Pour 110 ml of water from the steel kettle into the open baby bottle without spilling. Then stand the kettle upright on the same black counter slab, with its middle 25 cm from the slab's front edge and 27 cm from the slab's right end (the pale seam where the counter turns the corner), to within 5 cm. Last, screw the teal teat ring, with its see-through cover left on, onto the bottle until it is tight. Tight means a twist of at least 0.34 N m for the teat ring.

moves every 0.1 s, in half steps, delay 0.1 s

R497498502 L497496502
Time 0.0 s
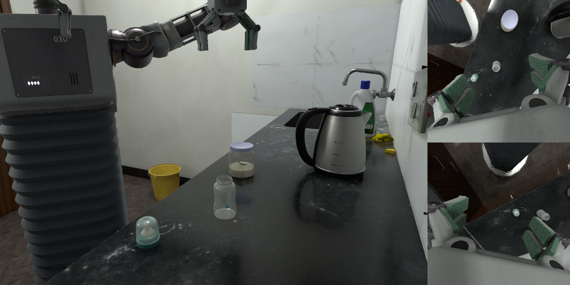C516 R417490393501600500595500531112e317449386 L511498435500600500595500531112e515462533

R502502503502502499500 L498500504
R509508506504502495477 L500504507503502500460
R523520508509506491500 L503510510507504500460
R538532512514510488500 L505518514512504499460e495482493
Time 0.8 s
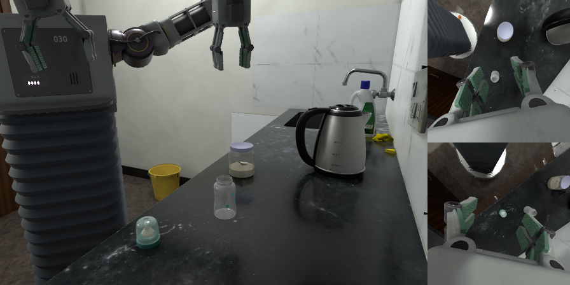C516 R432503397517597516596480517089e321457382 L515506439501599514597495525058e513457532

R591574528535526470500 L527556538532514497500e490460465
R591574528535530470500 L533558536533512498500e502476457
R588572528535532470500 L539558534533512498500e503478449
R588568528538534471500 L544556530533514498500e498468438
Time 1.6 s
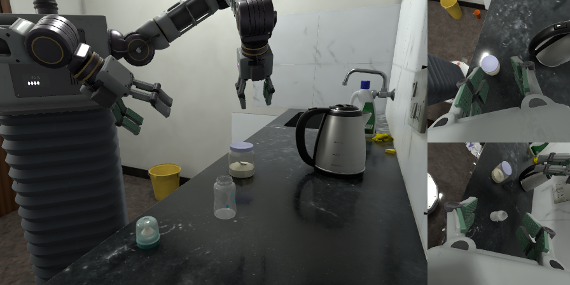C516 R470534407564565541576452457089e332488376 L533531451509581557599488501058e512447513

R559558514535538477500 L558542516527510500500
R553556512535538480500 L558542516527510500500
R543556509536538482500 L558540516526510501500
R536554506534538483500 L558536516524510503500
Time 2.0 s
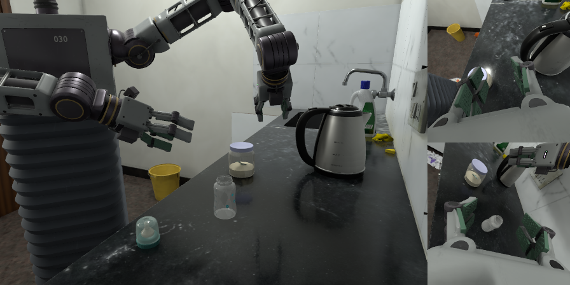C516 R483547409583544535554458427089e336503377 L546541454512568573599491492058e515451499

R531554505533538484500 L556534514524508503500e498522418
R525552507532538482500e545492512 L554532513523508501500e491518411
R518554502531540485500e543510516 L553530512520508501500e494528423
R512558499531542485500e537540521 L548526513518506502500
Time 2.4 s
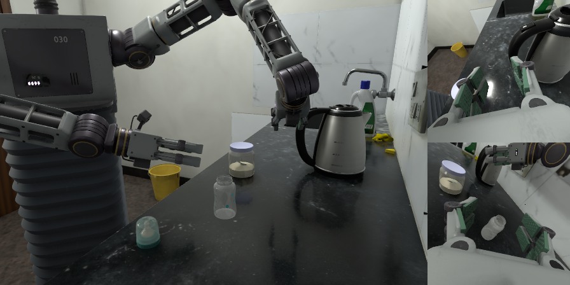C516 R490559410594526520527473408089e343506379 L558549457515554583599495486058e515456484

R507560500531542485500e530564525 L545524512517504503500
R501554502528536488500e520568525 L537518511514504502500
R498544504523530491500 L530514508510504500500
R497530502517522493500 L519508506507504500500
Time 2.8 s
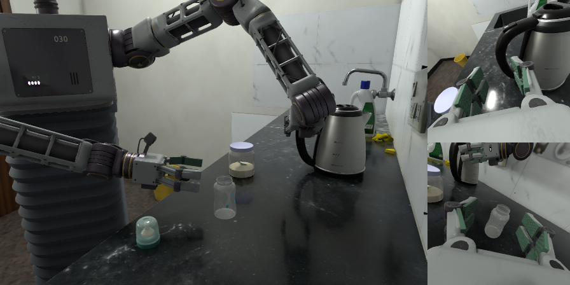C516 R492571410599515498499493400089e348516383 L568554458515544589599500483058e516464473

R497518502511514495500 L511504505504502499500
R497506500505508497500 L503498505502502499500
R498500501 L500496503
hold
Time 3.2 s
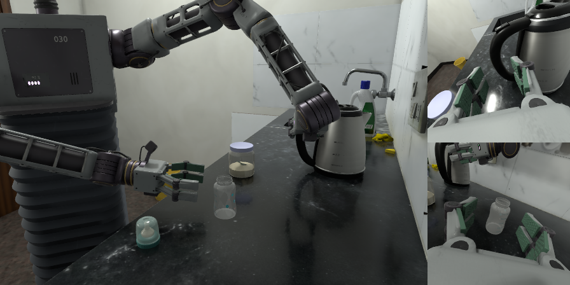C516 R492575409599512490490500401089e349523386 L570556459517541590598500481058e516467471

hold
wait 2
R497496502 L497494502
R495494503 L495492503
L495492503
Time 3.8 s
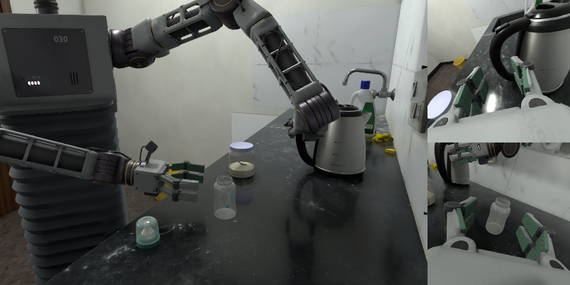C516 R492575410599512490490500401089e349524386 L570556459517541590598500481058e516467471

R497494502
hold
hold
R502502499 L497498510
R506506498 L497500520
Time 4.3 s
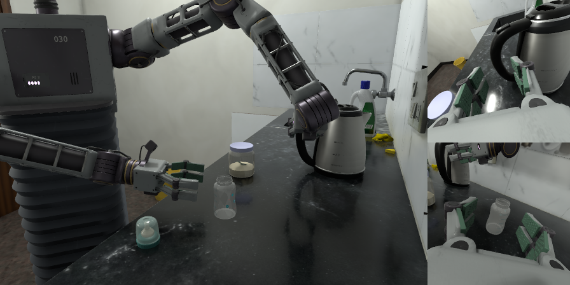C516 R492575410599512490490500401089e349523386 L570555459517541590598500481058e516466471

R517514496 L499504537500498500500
R525520494 L502508548
R531524492 L503512552500498500500
R535520495 L503514549
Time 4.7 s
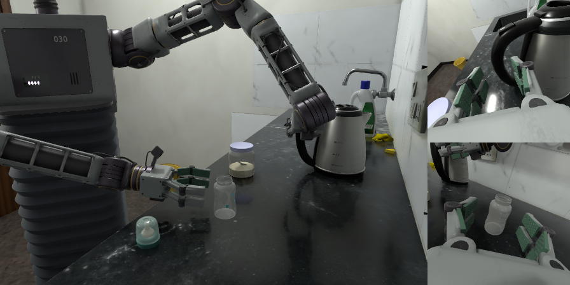C516 R496579408599512490490500401089e352526389 L571558467516541590598500482058e517466476

R537512493 L504512547
R537504496 L504512544
R532500497 L503512542
R526500499e532502521 L502512538e503508505
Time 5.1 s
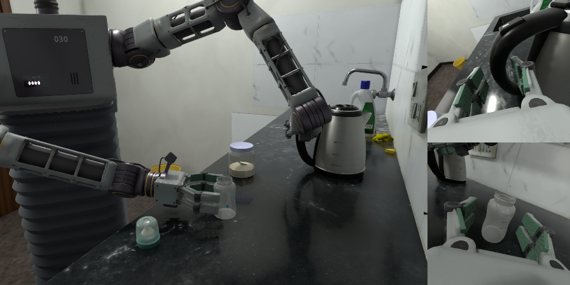C516 R505582407599512490490500401089e358530394 L572561476516541590598500483058e519466481

R517498500 L501506526
R510496500 L499500516
R503498500 L497498507
hold
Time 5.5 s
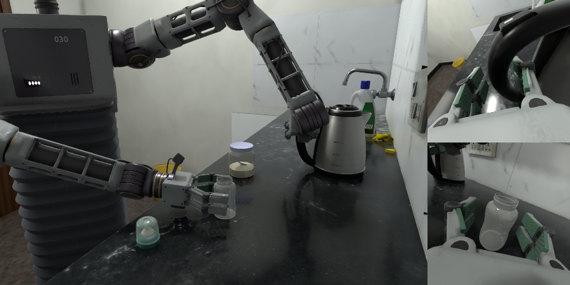C516 R509583406599512490490500401089e362531397 L573563481516541590598500483058e520466483

L497496502
R498496501500500500460 L497496502500500500460
R498496501500500500460 L497496502500500500460
R497496502500500500460 L497496502500500500460
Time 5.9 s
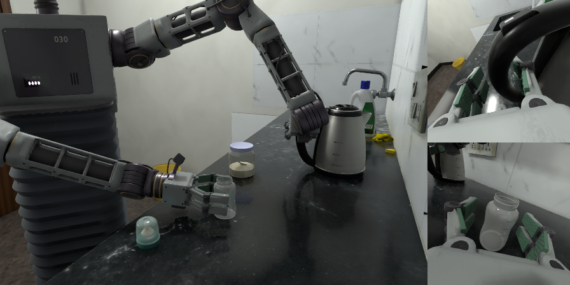C516 R509583407599512490490500401085e362531397 L573564481516541590598500483052e520466484

R496496501500500500460 L497496502500500500460
R496496501500500500460 L497496502500500500490
R497496502500500500490 L498494501500500497490
R497494502499500498490 L497494502499500496490
